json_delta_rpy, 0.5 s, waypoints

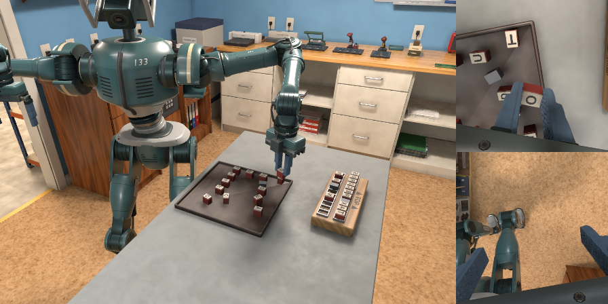R 270 -310 1076, 0 0 -100, 0 -100 0, 110. L 295 515 957, -1 1 -100, 71 71 -1, 23. Base. Camera 1124 431 1488, -86 -8 -50, -9 100 -1

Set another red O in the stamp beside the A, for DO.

{"right": {"position": {"x": 0.4, "y": 0.3, "z": 0.0}}, "left": {"position": {"x": 75.9, "y": 89.0, "z": -1.6}, "rotation": {"roll": 0.2, "pitch": 0.0, "yaw": 16.0}, "grip": 0.13}, "base": {"forward": -0.2, "left": 0.1, "turn_left": 0.0}}
